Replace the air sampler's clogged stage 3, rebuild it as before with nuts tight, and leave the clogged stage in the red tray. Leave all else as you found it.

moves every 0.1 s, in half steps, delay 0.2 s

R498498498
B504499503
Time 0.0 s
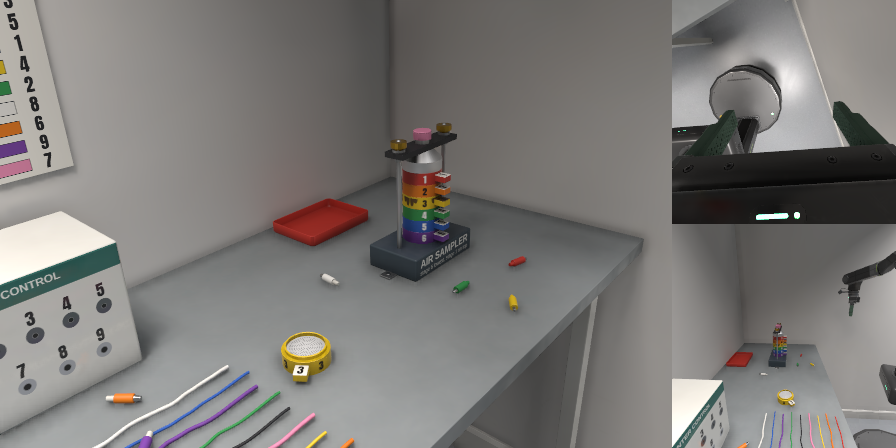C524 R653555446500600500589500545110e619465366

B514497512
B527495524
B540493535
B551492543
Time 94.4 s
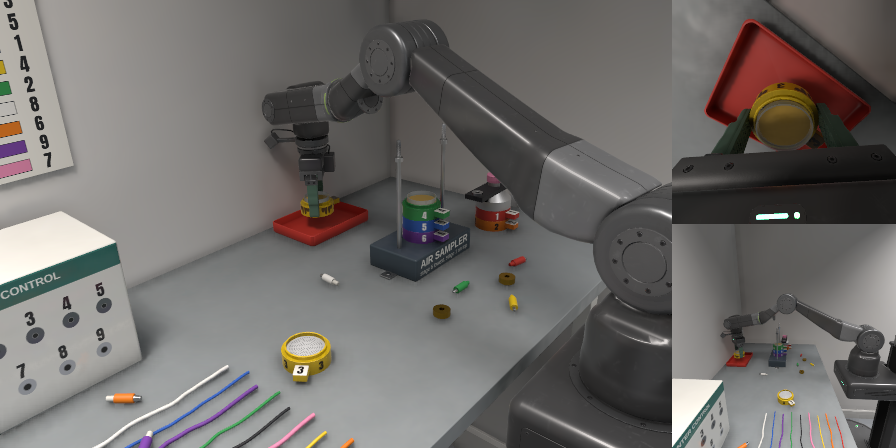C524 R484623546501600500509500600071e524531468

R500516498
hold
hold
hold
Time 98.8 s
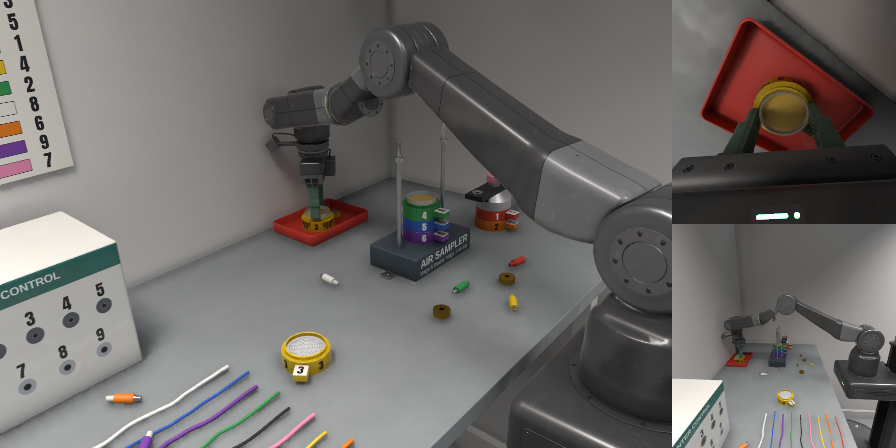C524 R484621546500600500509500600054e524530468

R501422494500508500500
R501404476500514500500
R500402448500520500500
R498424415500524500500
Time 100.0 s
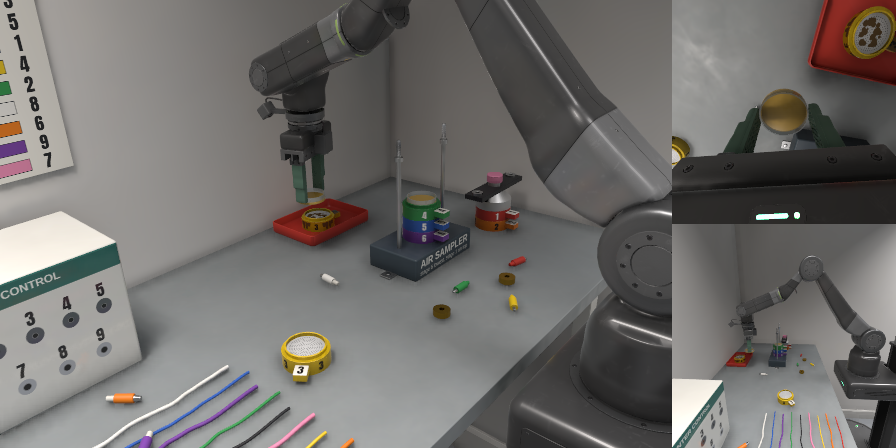C524 R484596499500600501550499587054e532487434

R499498375500526500500
R499498377500526500500
R501498375498526500500
R501502375498524500500
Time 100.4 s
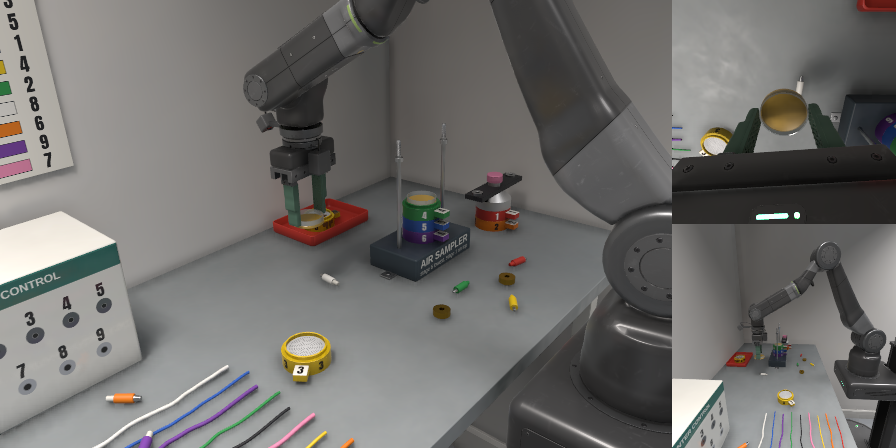C524 R483596472500600501566499575054e535479419

R501508377498522500500
R501516379500516500500
R500526383500510500500
R502530403
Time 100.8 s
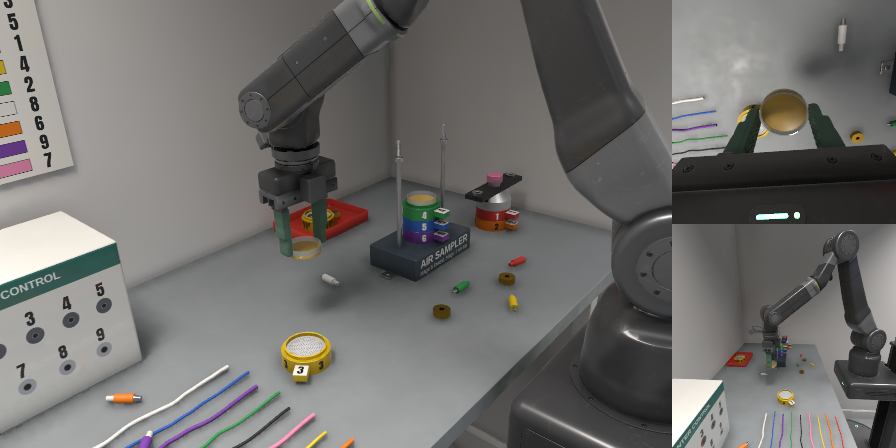C524 R483597446500600500578500563054e538474405

R502524434498502502500
R501514462
R502506484
hold
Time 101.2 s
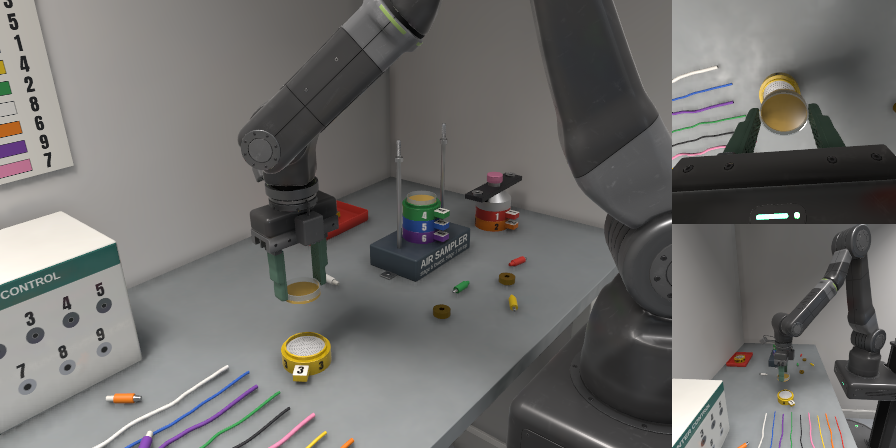C524 R483603427500600500580500560054e536474399

hold
hold
hold
hold
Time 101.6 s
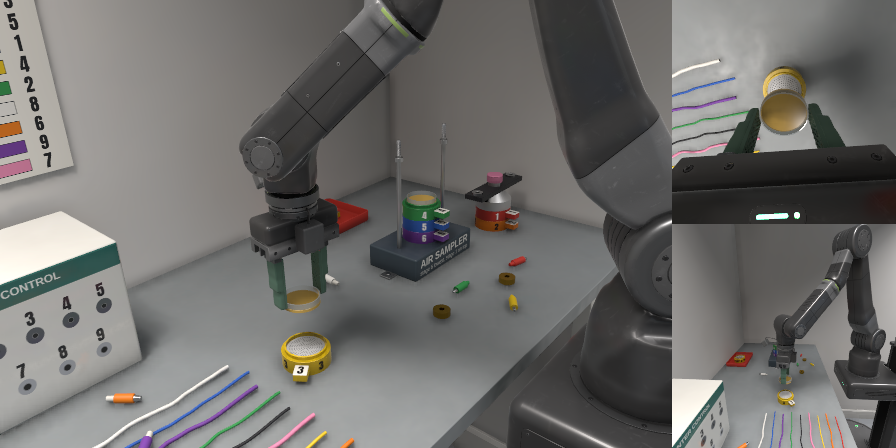C524 R483603426500600500580500560054e536474399

R502498502
hold
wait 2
R504512498
R504530498500498500500
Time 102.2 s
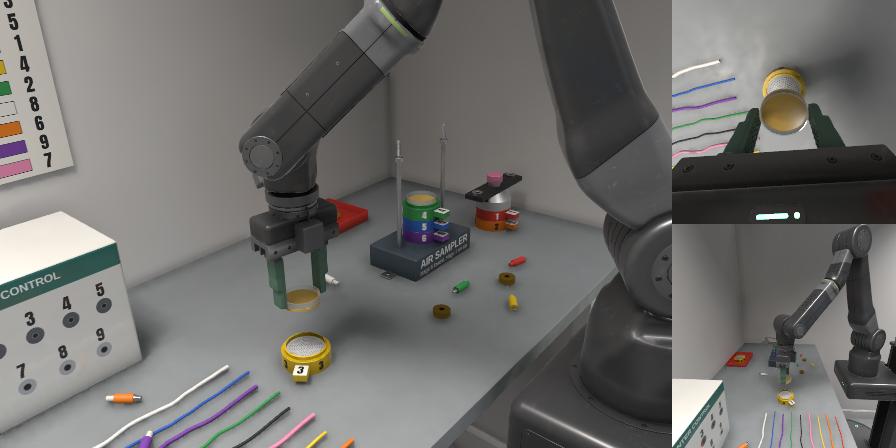C524 R483603426500600500580500560054e536474399

R502556498
R502572498500496500500
R502564498
R502544498
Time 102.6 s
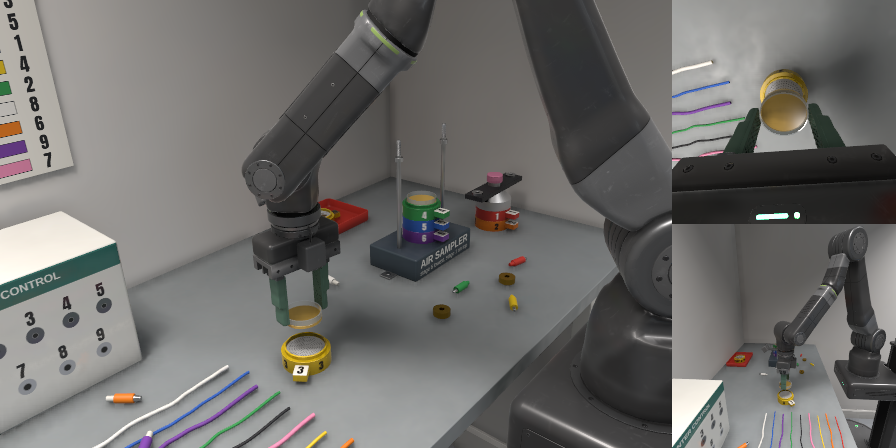C524 R483612426500600500579500561054e531477400

R504526498
R504516500
R502508500
hold
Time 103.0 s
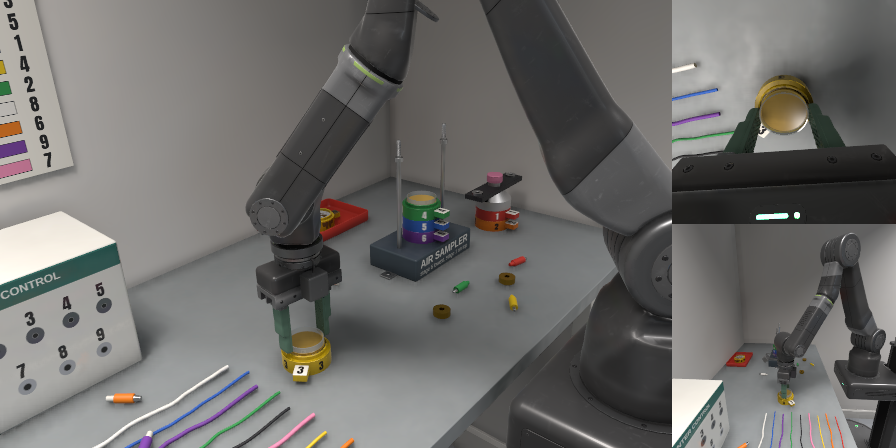C524 R483622426500600500578500562054e523483401

hold
R502498500500500500532
hold
hold
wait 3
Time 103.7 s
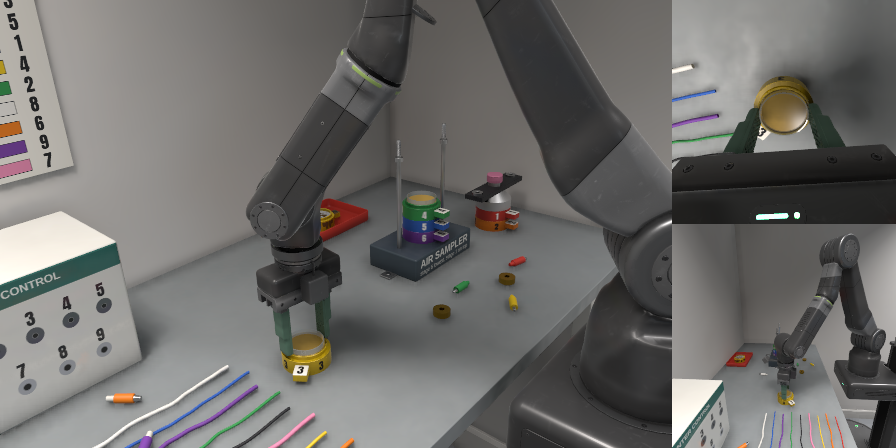C524 R483622426500600500578500562062e522483402

hold
hold
R502506500
R502518500
R502526500
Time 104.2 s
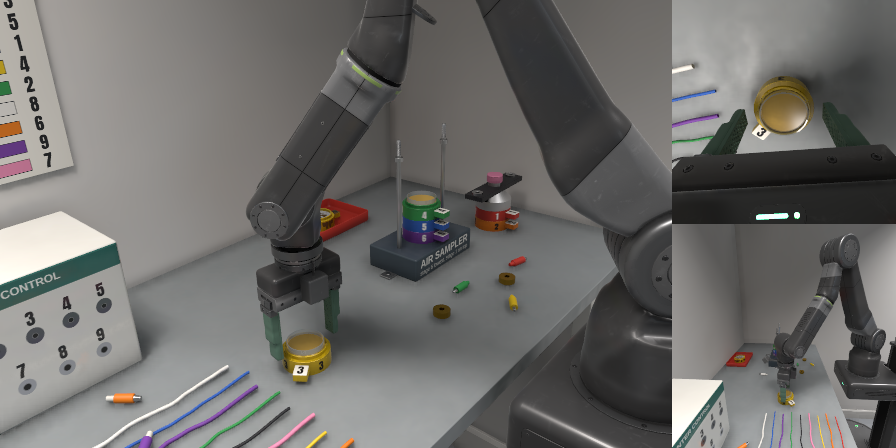C524 R483622426500600500578500562086e522483402

R502528500
R502520500
hold
hold
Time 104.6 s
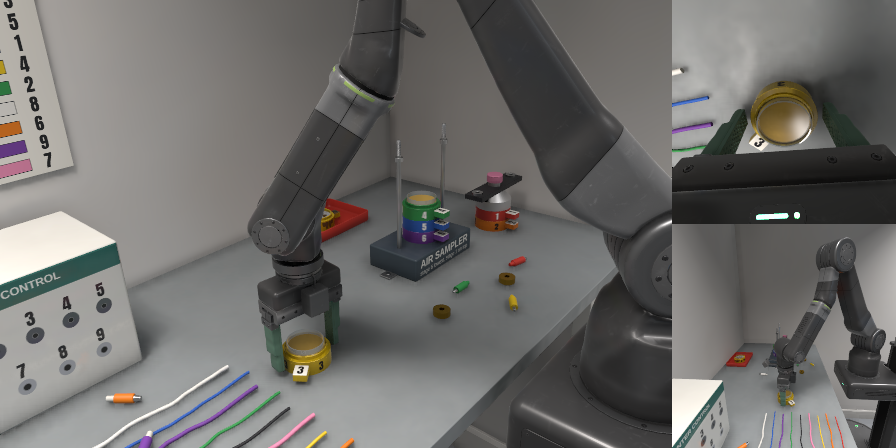C524 R483628426500600500578500562086e518487403

hold
R502498500500502500460
R502500500500502500460
R502500500500500500460
R502498498500500500460
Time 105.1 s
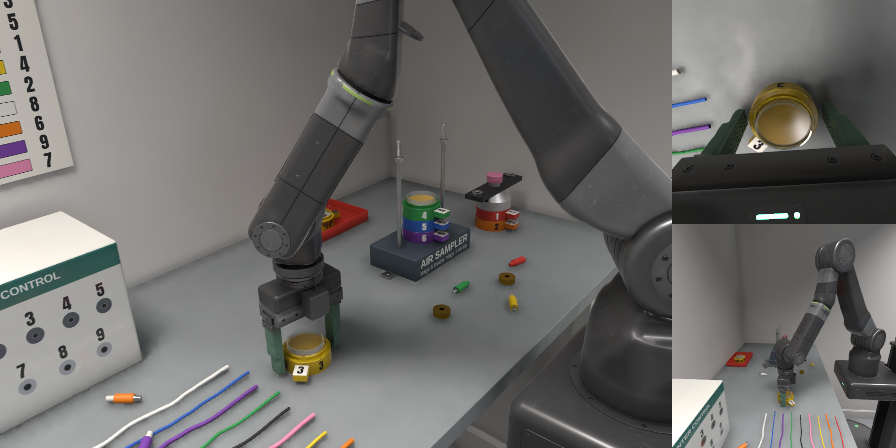C524 R483628426500600500579500562085e518487403

R502498498500500500490
R502498500500500500490
R502488500500500500490
R502468500
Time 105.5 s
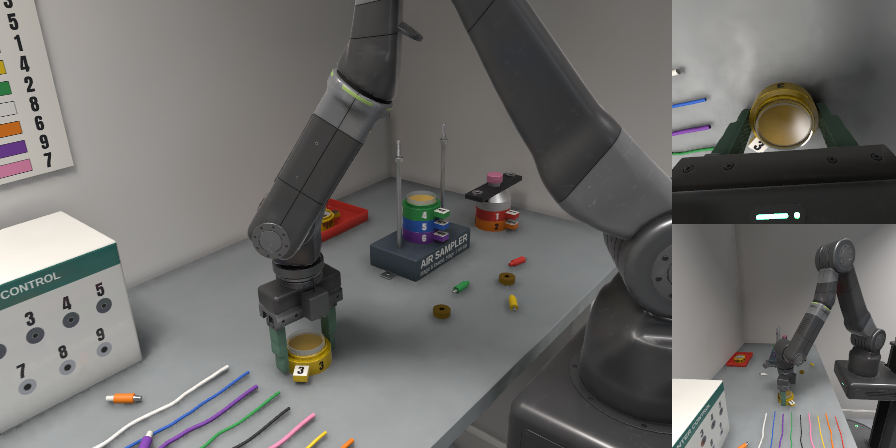C524 R483628426501600500579500562071e517487403

R502436500500496502500
R502402500500490502500
R511382505500484500500
R522376515500480500500
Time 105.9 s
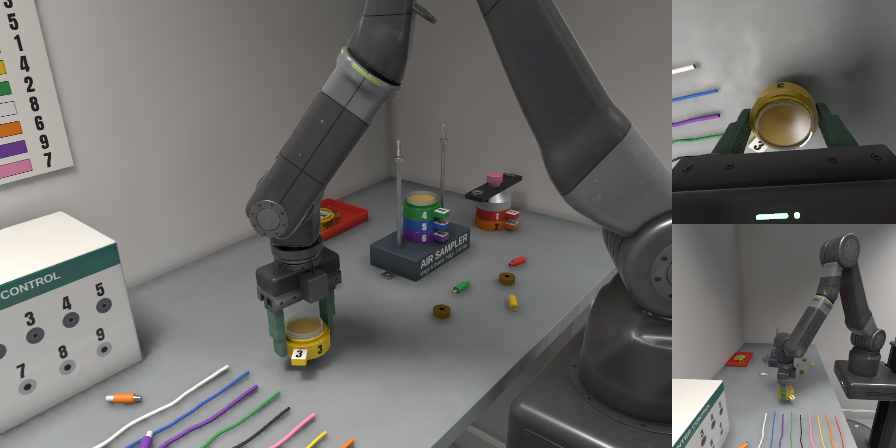C524 R483616426500600500577500564071e527479401

R543388529500476500500
R569410547500472500500
R589438561500468498500
R598460570500468498500
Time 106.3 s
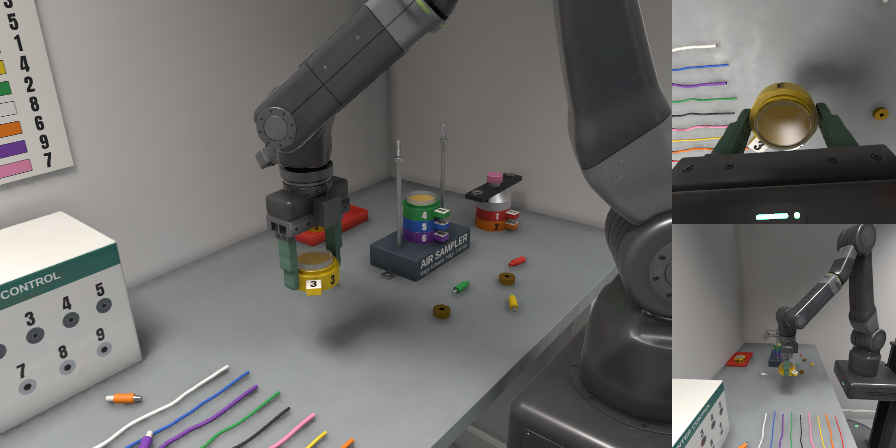C524 R492592432499600500564501577071e549468399

R604476575502468498500
R606482575502468500500
R606484575500470500500
R606486575500470498500
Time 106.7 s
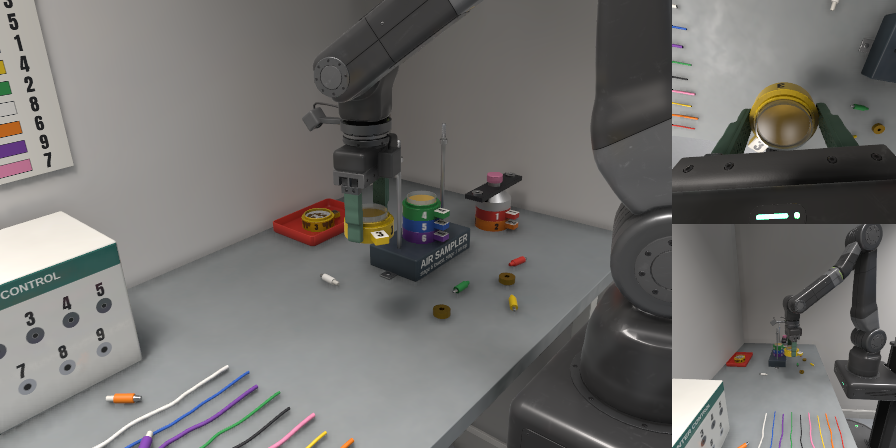C524 R513585448499600500543500590071e564464401

R603486579502468498500
R599486584502468498500
R577488596502470498500
R547494612500474498500
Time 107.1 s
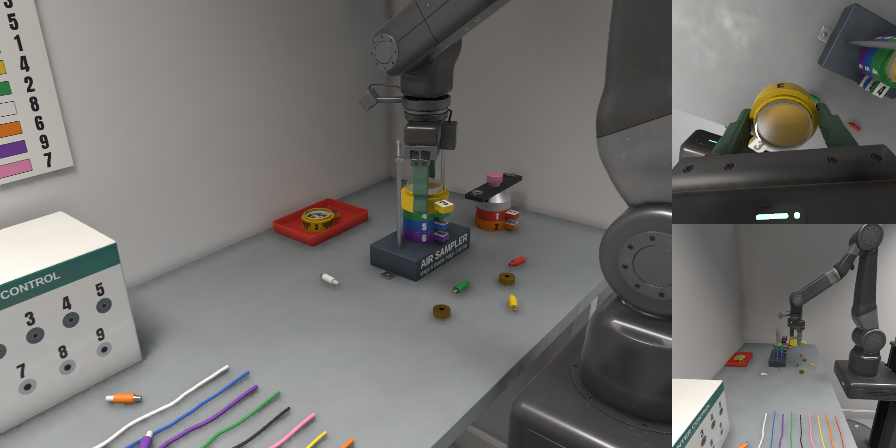C524 R535582464499600500521501598071e571463404

R513500624500478498500
R484506629502482498500
R472518617502486500500
R470536597502488500500
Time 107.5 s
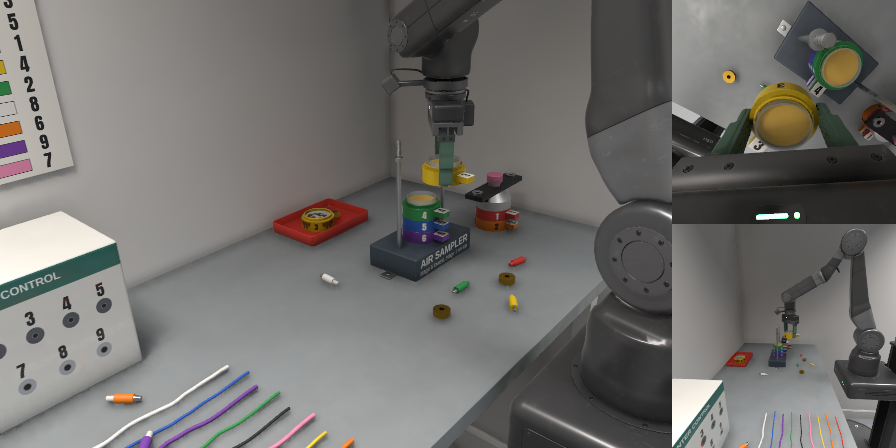C524 R540581490500600500504500600071e566468420

R478550568502492500500
R488552533
R497540508
R500518498
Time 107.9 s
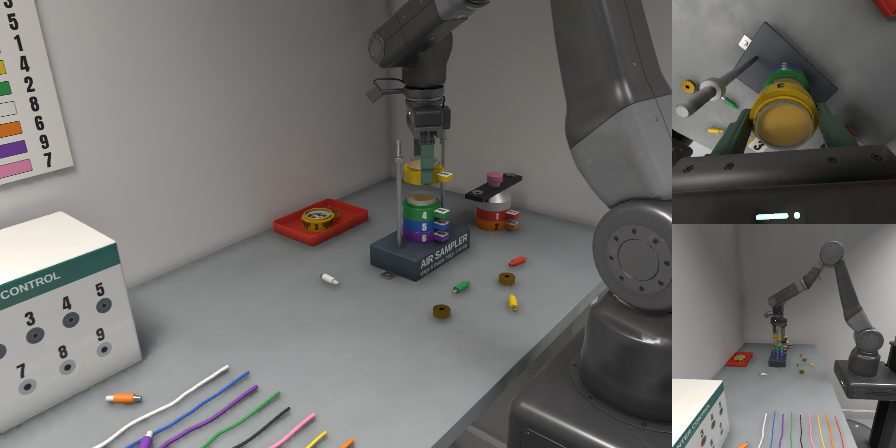C524 R536591505500600500498500600071e558476435

R500504498500500500500
hold
hold
hold
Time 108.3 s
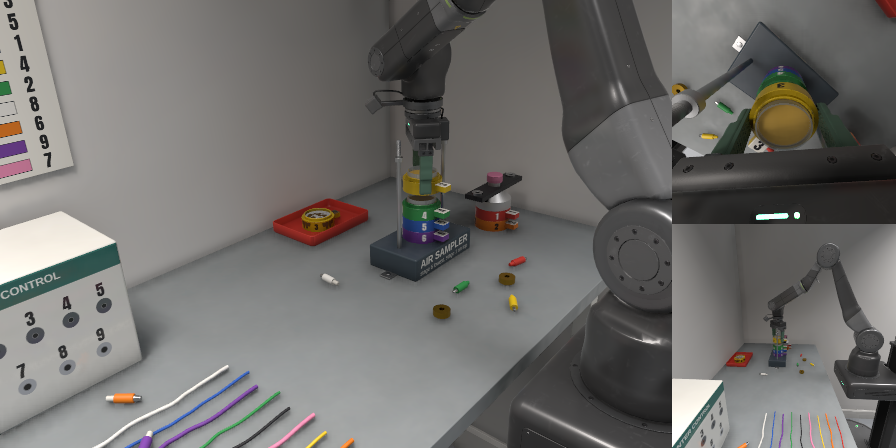C524 R536593505500600500498500600071e558477436

hold
R500498496
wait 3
R498508496
R498518496500498500500
R498522496
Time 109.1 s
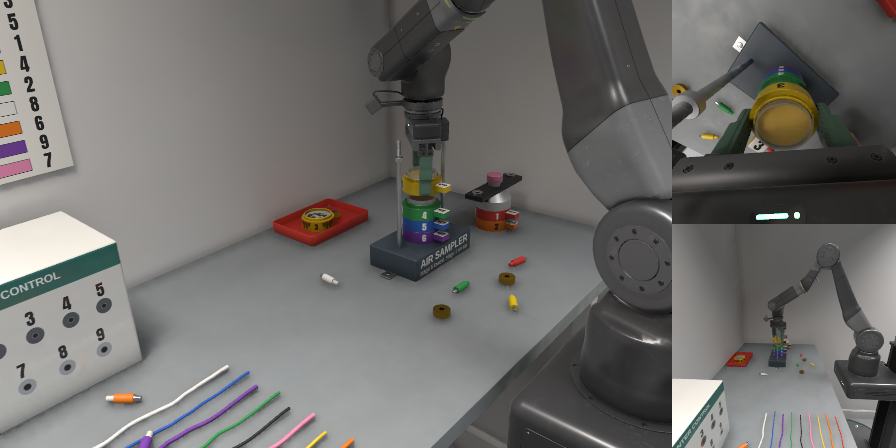C524 R535594505500600500498500600071e557477436

R500520496
R500516496
R500514498
hold
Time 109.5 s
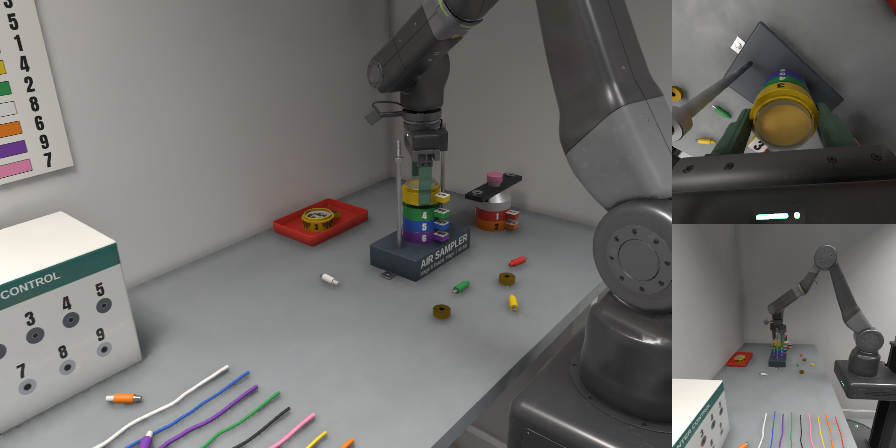C524 R535599504500600500497500600071e556478438

hold
hold
R500500498500500500515
hold
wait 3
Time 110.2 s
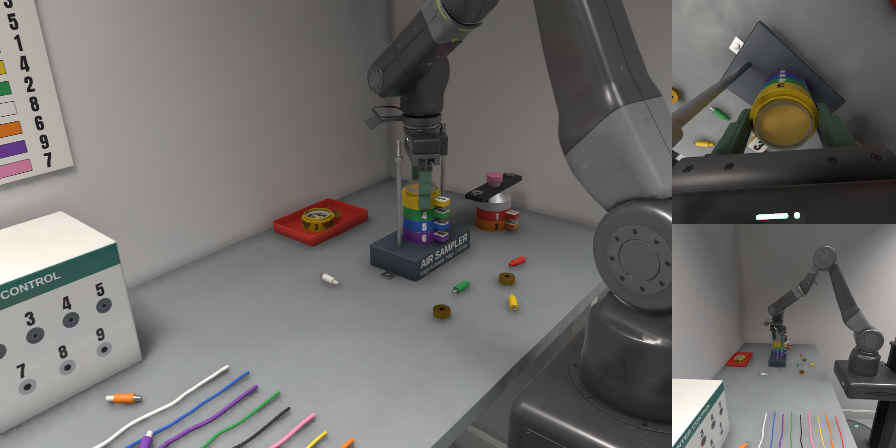C524 R535600504500600500497500600075e556479439

hold
R502486498
R502466498
R502440496
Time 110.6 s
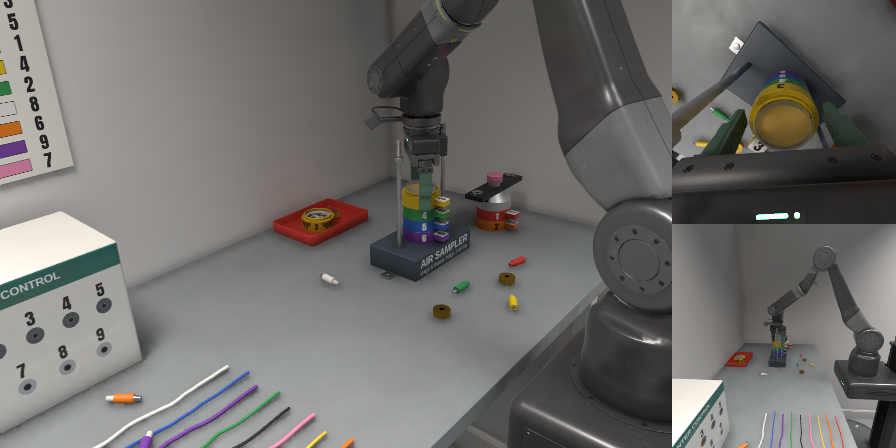C524 R535599504500600500497500600086e556478438

R505418495
R521420478500502502500
R546444455501506506500
R573470442501512512500
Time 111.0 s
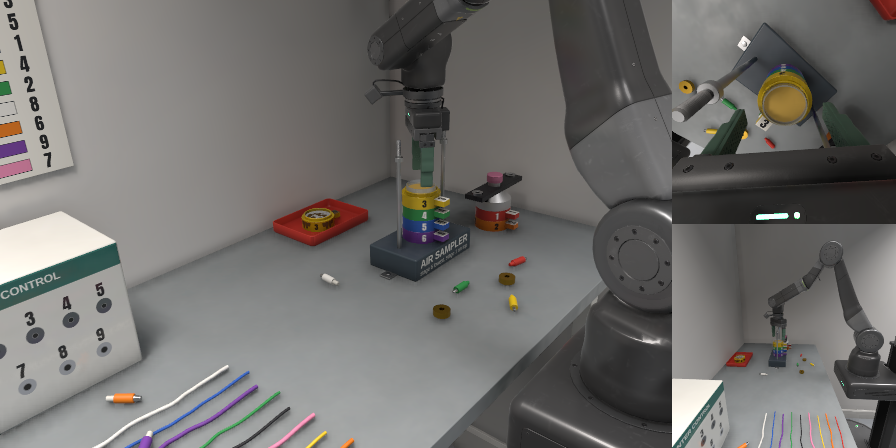C524 R537584503499600500498500600086e561473430

R593488445500518518500
R602502476501526526500
R602514522504534533500
R600522558508538535500
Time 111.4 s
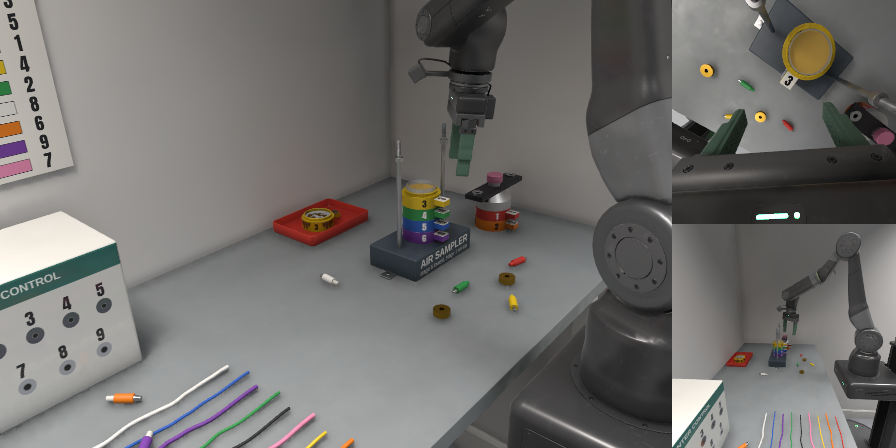C524 R555581493485599502511500599087e574466419

R598524574510540535500
R598524576512540536500
R598526576516538536500
R585540577518538532500
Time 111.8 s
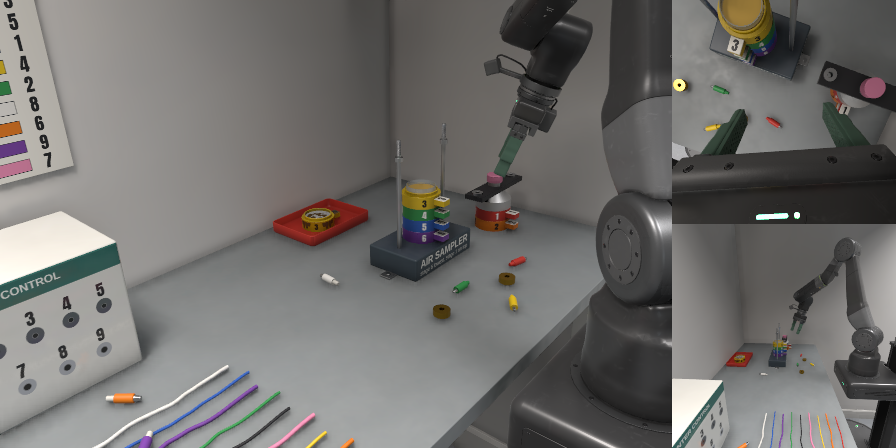C524 R577586508462591516540500592087e585470430

R564564574520538531500
R531588564519532524500
R498604548516524518500
R480596532511516511500
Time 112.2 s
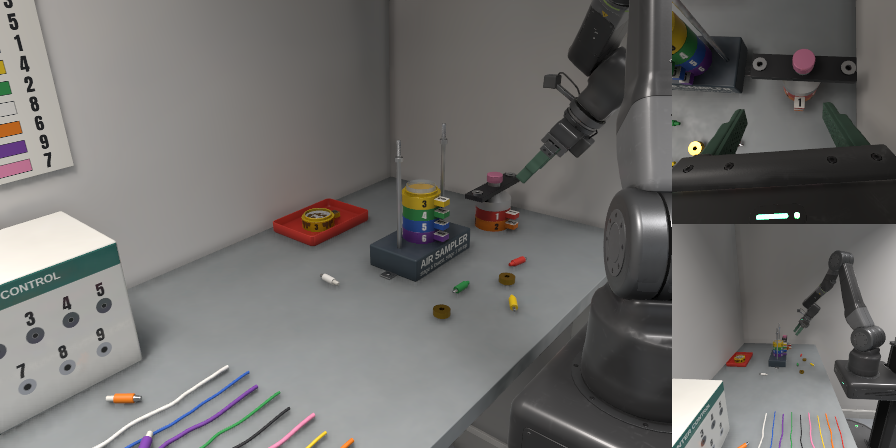C524 R591599523450577540563500578087e599479447

R479570520507510507500
R485540508506506503500
R492516501
R496502498500500500500
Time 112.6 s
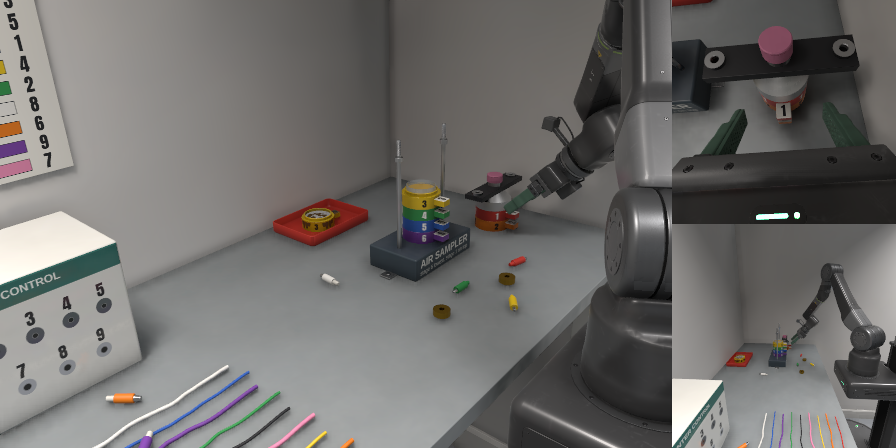C524 R588615529449571549570500572086e602489459

hold
hold
hold
R489506507
R480516516
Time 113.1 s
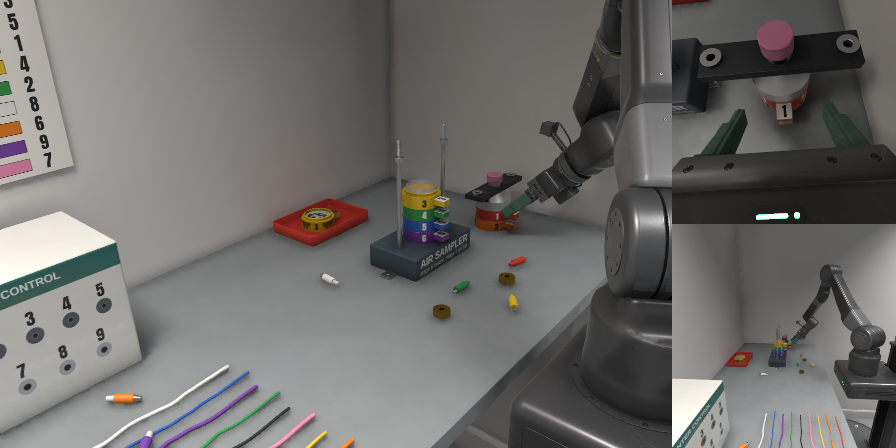C524 R588616529449571549570500572086e602490460

R473524523
R471528527
R468530528
R471528527
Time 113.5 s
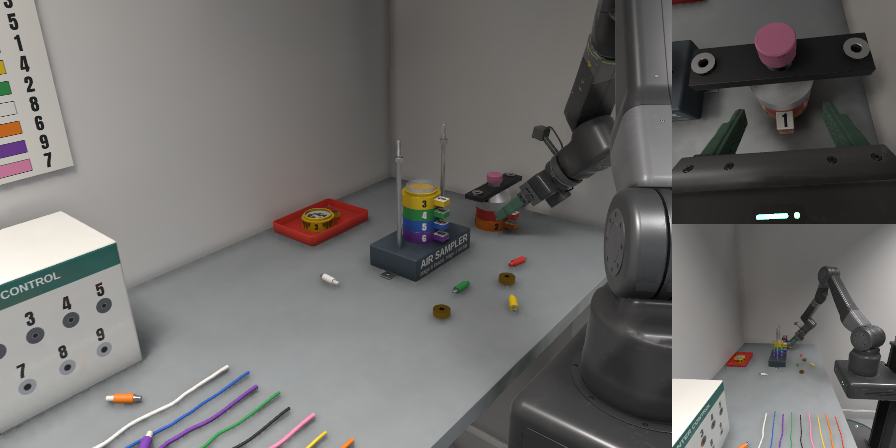C524 R584620533449571549569500572086e600494465

R473524523
R480520518
R489510509
hold
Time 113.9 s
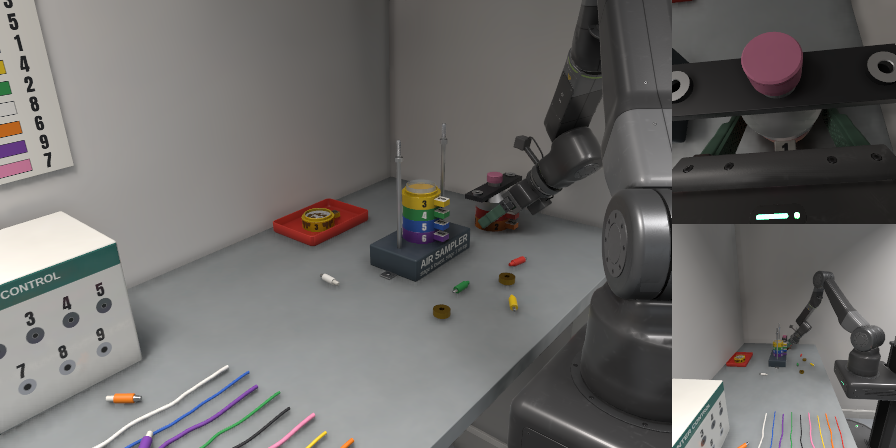C524 R578626539449571549569500572086e597500470

R500498498
hold
R500498498500500500460
R500498498500500500460
R500498498500500500460
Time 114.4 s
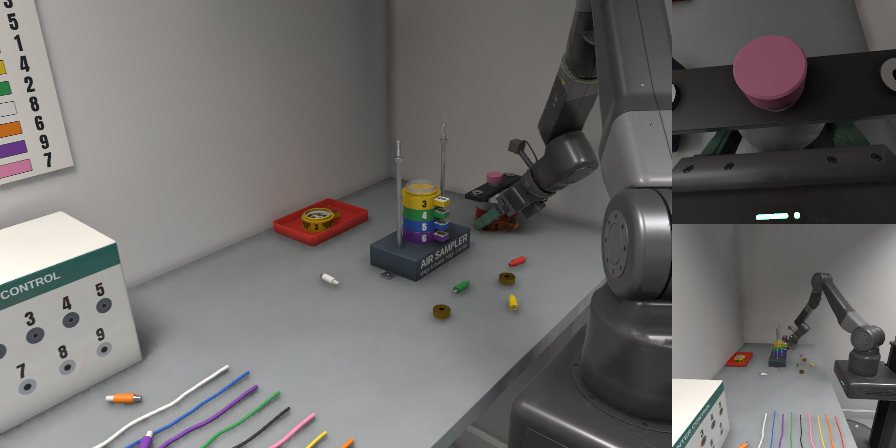C524 R577627540449571549570500572086e596500471

hold
R500498498500500500460
R500498498500500500490
R500496498500500500490
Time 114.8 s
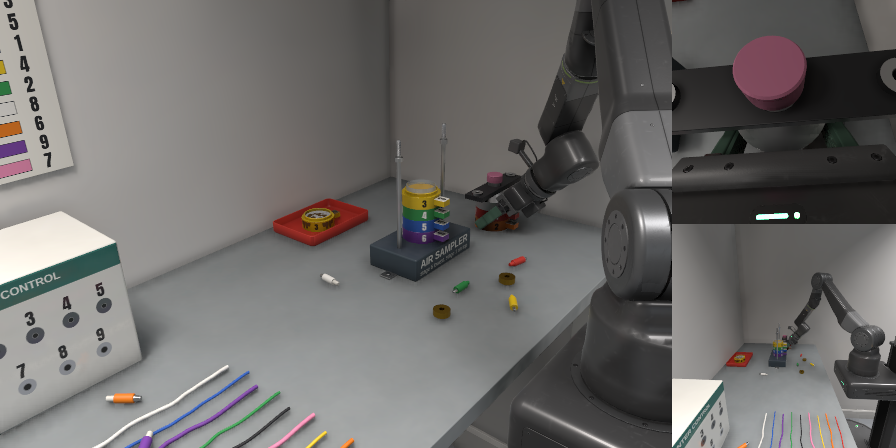C524 R577627540449571549570500572072e596500471

R500484498500500500490
R500464498
R503434494
R509408489
R521396478
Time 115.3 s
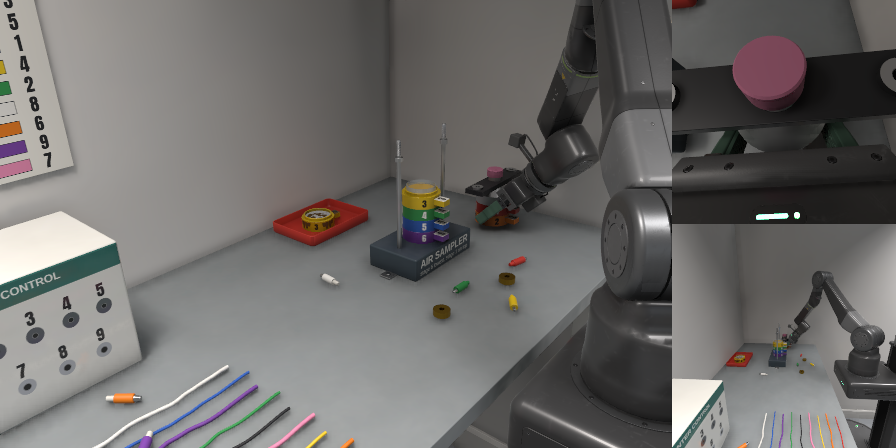C524 R577620540449571549569500572072e595495467

R526396467
R520400454
R505406442
R478424429
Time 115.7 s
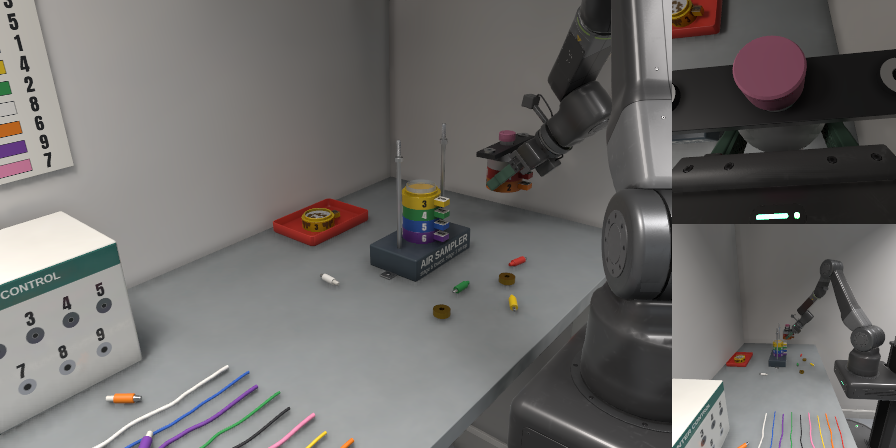C524 R581599533449571549570500572072e595481450

R453446420
R435464418
R431476419
R429480421
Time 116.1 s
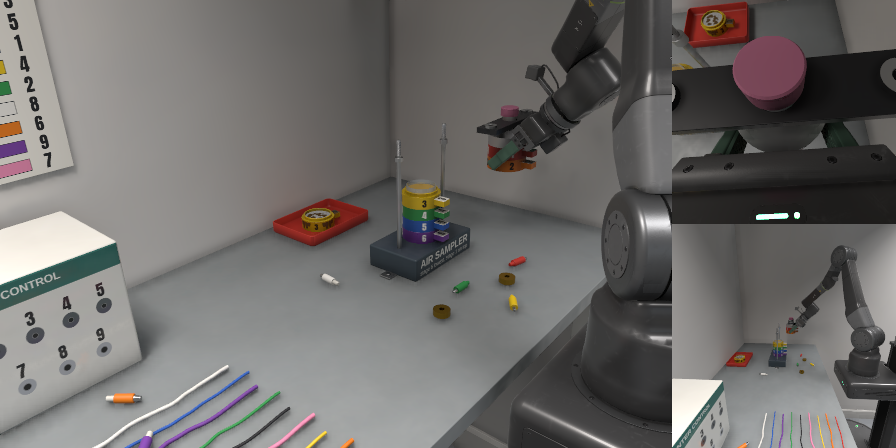C524 R573586518450571549570500572072e589470432

R429482421
R427480423
R424482432
R419486466
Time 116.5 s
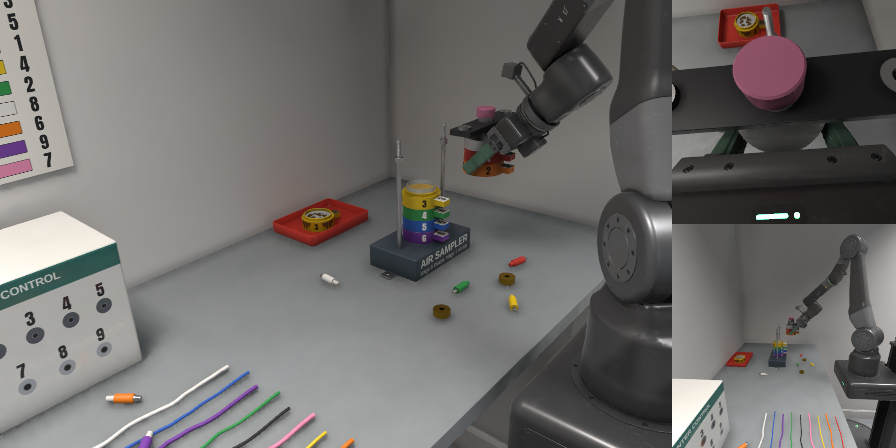C524 R558583501450571549570500572072e584465416

R417492502
R426498531
R440498543
R459498537
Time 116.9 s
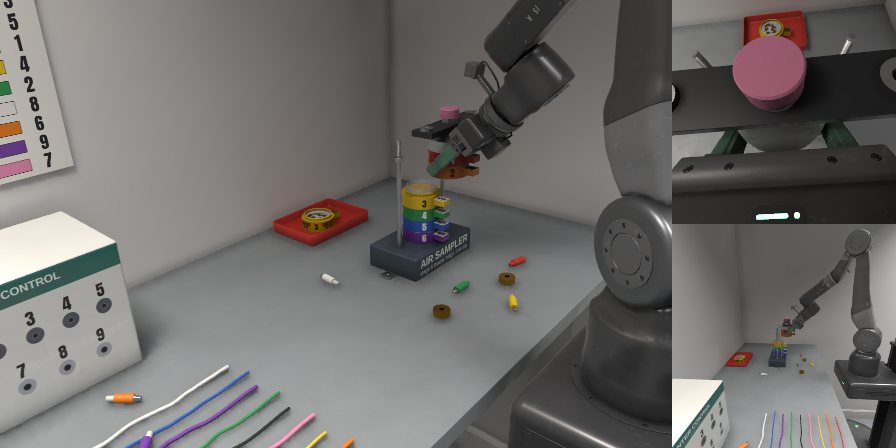C524 R540582500450571549570500572072e578465414

R473498525
R488498513
R498496504
hold
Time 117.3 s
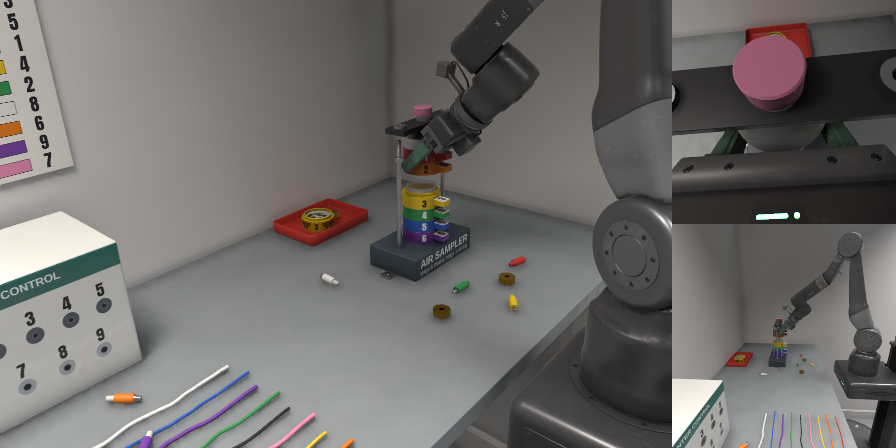C524 R534582506449571549569500572072e575467419

hold
hold
R502506498
R502514498
R500518498
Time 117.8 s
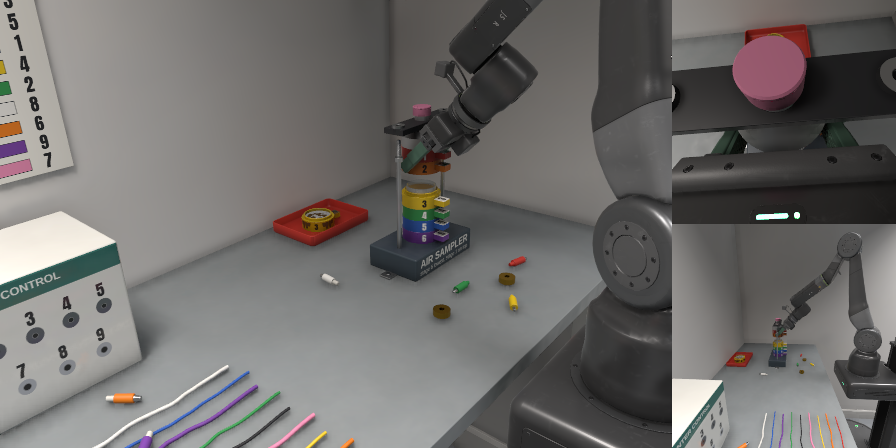C524 R534583506449571549570500572072e575467420

R500516496
R500514496502500502500
R500514496
R500516498
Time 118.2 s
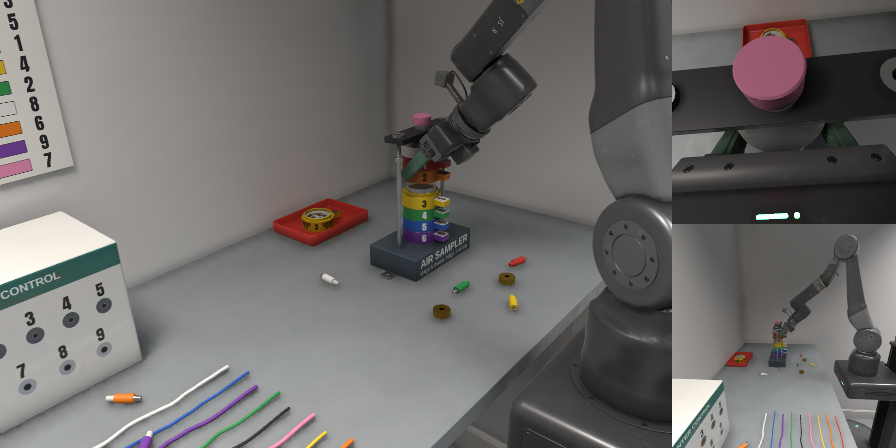C524 R534587506449571549570500572072e574468424

R500518498
R502518498
R502516496
R500508496500500500500
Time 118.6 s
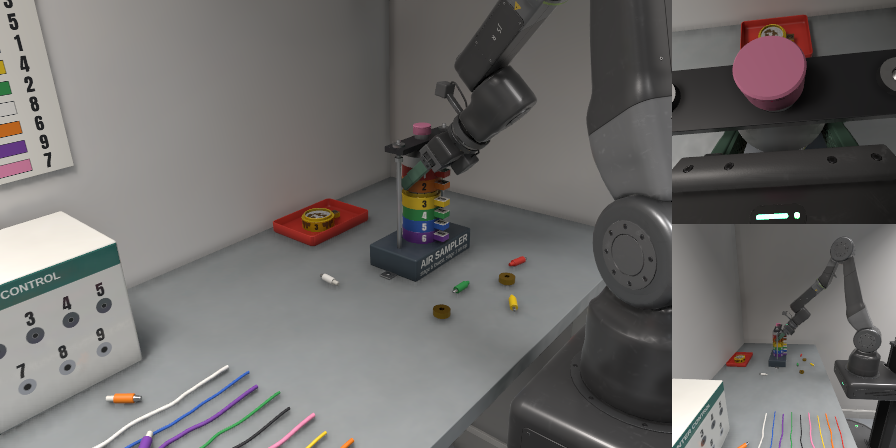C524 R534591506449570549570500572072e573470428

hold
hold
R500500498500500500515
hold
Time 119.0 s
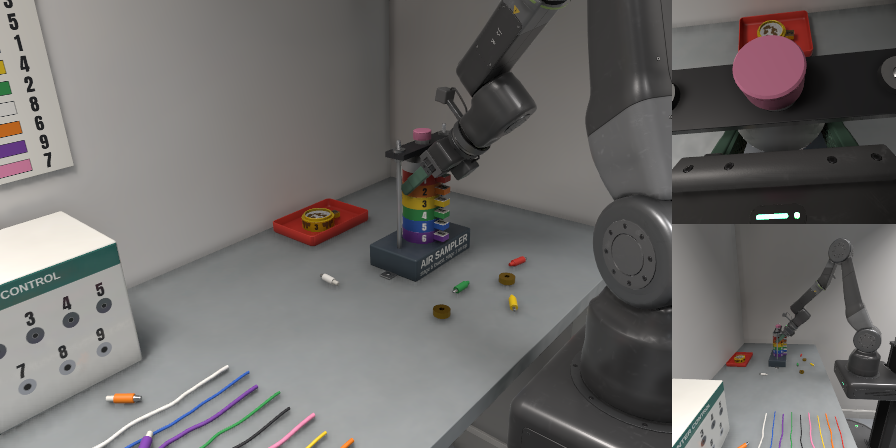C524 R534593506449571549570500572072e573470429

hold
hold
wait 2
R505494493
R516486482
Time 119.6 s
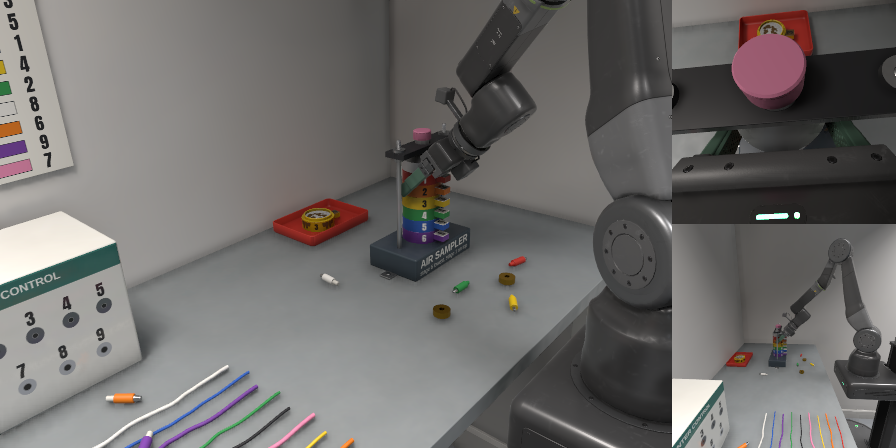C524 R534593506449571549570500572087e573470429

R532476466
R546468451
R540474432497492496500
R519490414490482487500
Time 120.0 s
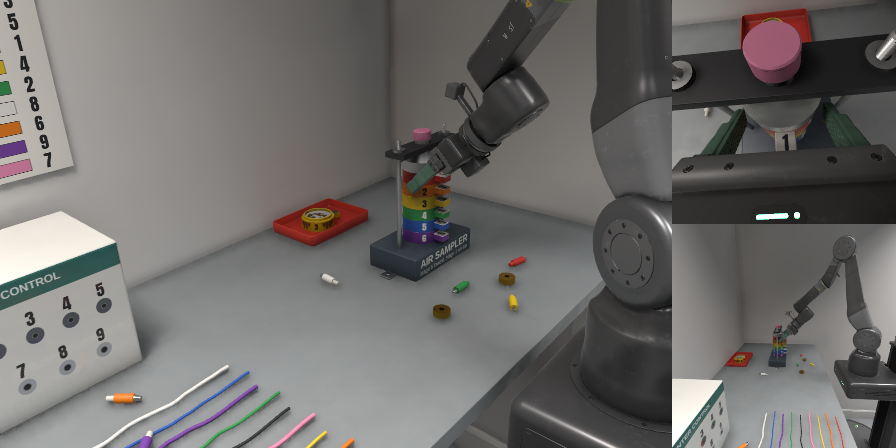C524 R540588500449571549570500572087e577467421

R494506399485472478500
R478518384481464474500
R470526378480458467500
R470528378482456466500
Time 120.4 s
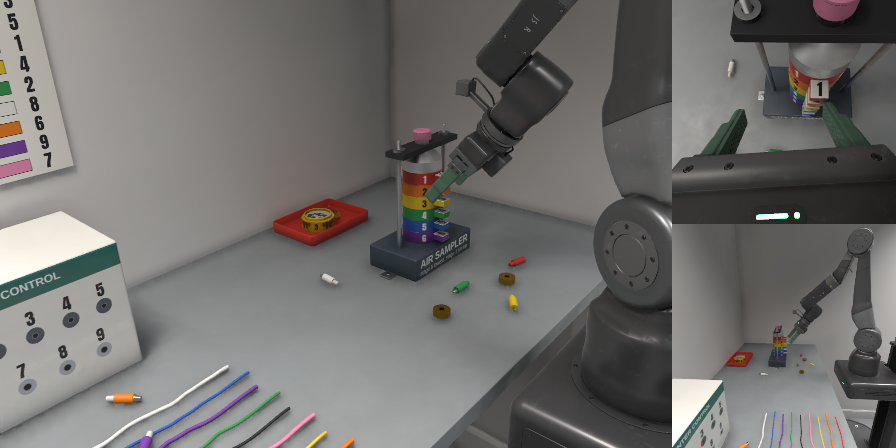C524 R541588482451580535558499582087e579464410

R475540388484454462500
R485560408485448454500
R493578439490446452500
R504586470495450455500
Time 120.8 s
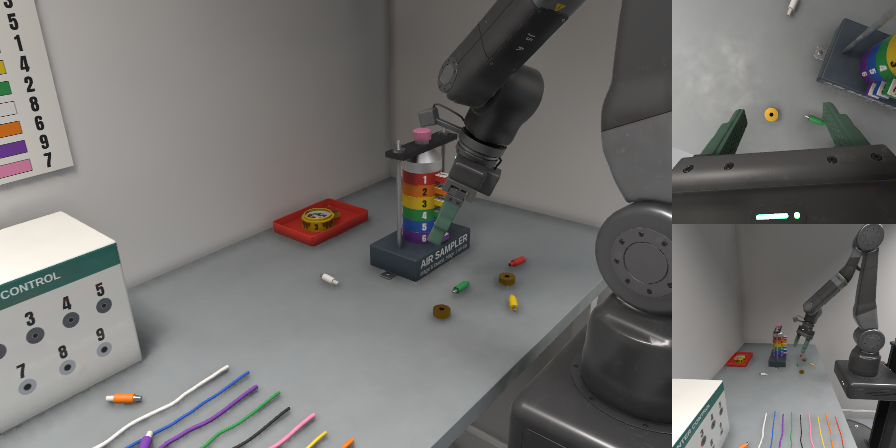C524 R535598455472596507522499598087e572464405

R507576491498460464500
R506552499499474476500
R504526500501486488500
R504510498
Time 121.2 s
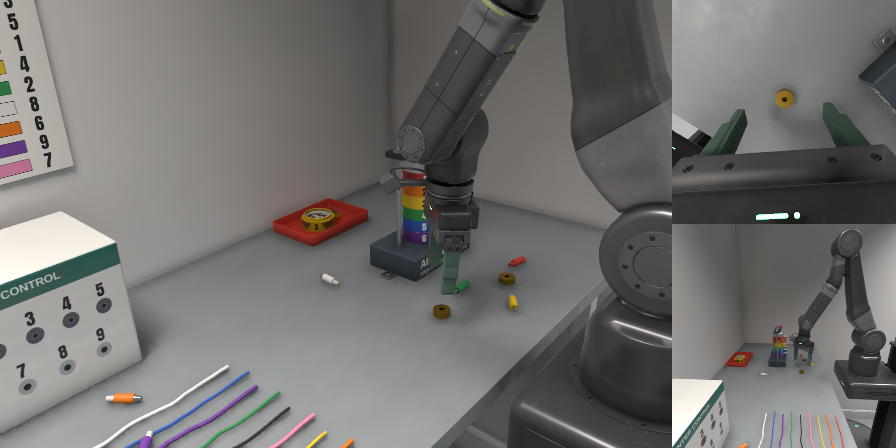C524 R536614451498600499492500600087e553471417

R502502498
hold
R500498500
hold
hold
